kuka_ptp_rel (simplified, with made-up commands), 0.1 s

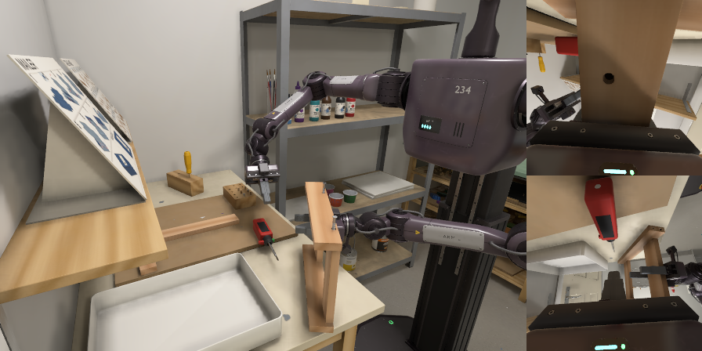R joints 94 74 -122 91 -28 44 -137, 501 -290 160, 20 77 -60, -97 23 -3, 0. L joints 6 7 -69 87 39 1 10, 461 -159 129, 86 -50 0, 50 86 1, 59. Torso joints 786. Base. Camera 890 482 574, -41 -84 -36, -90 44 -1

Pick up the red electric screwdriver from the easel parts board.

R: PTP_REL {A1 -2.56, A2 -1.66, A3 -0.30, A4 -4.34, A5 2.00, A6 3.68, A7 -0.96}
R: GRIP(40.0)
L: GRIP(49.3)
